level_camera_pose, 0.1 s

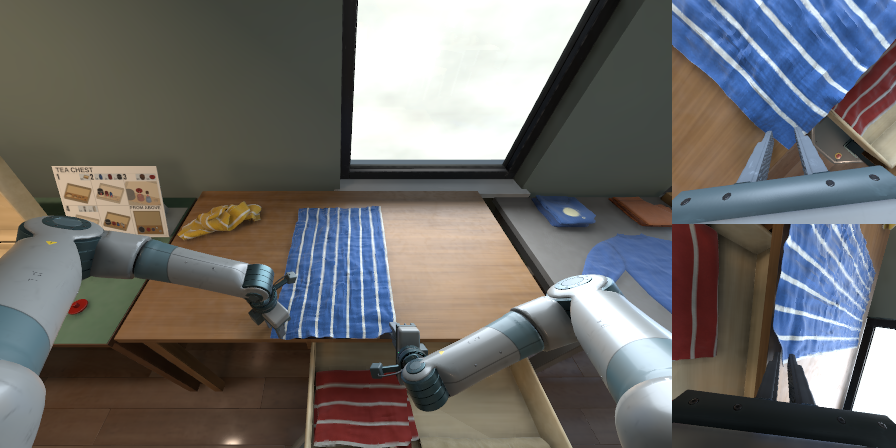R 173 754 304, 0 72 69, 0 -69 72, 14. L -182 765 312, 0 100 0, 76 0 -64, 39. Base. Head 0 45. Camera 1579, 0 71 70, 100 0 0
R543689326500572569500431572014 L455691328500600500576500436039 B500500500 E500500

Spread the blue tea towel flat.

L454692328500600500576500436039 E500499
